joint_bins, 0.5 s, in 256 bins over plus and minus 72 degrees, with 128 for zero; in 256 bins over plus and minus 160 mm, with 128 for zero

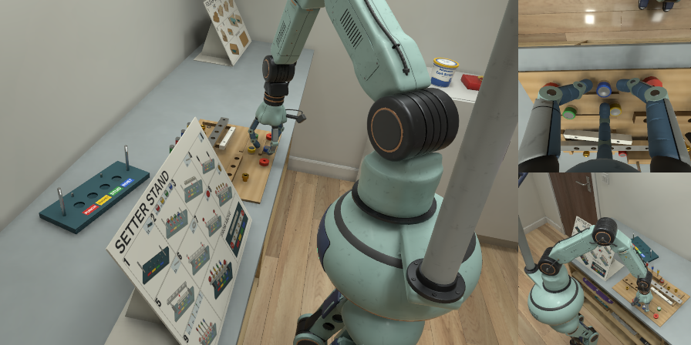R joints 53 47 104 9 25 -120, 290 -401 34, 2 -1 -100, 53 85 0, 41, tips 0 -29 147, 25 14 147, -25 14 147. Torso joints 317. Base. Camera 172 728 688, 10 -83 -56, -98 -18 10

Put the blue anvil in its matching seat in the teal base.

128 129 128 128 128 128 61 128 132 128 124 125 128 132 125 128 128 128 128 128
